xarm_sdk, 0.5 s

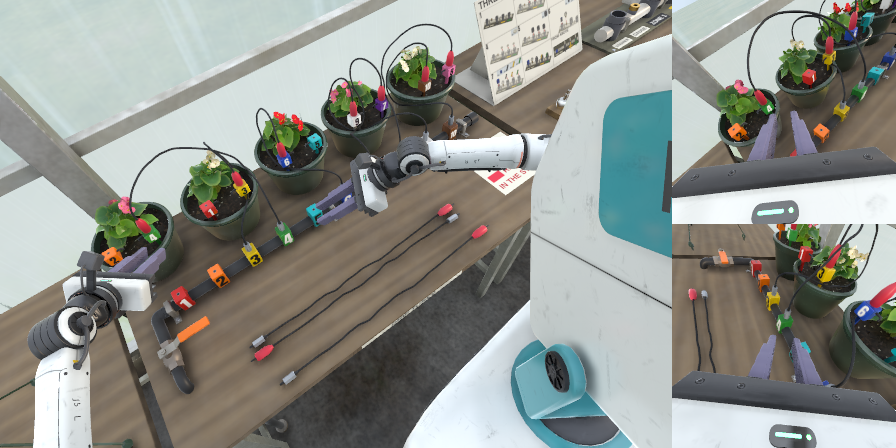R 599 -71 104, 47 64 -61, 84 -54 8, 30. L 703 284 196, 66 -46 -59, -65 -74 -15, 26. Base. Camera 133 165 813, 49 -28 -83, -63 -77 -12
right.set_servo_cartesian([599.1, -70.7, 103.6, 172.9, -52.1, 62.6])
right.set_gripper_position(201)
left.set_servo_cartesian([703.5, 283.6, 196.2, -165.3, -52.6, -53.1])
left.set_gripper_position(173)
base.move(0.0, 0.0, 0.0)

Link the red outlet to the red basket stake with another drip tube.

right.set_servo_cartesian([556.6, -138.2, 110.4, 171.9, -33.0, 68.9])
left.set_servo_cartesian([639.0, 265.7, 176.4, -164.0, -33.1, -64.4])
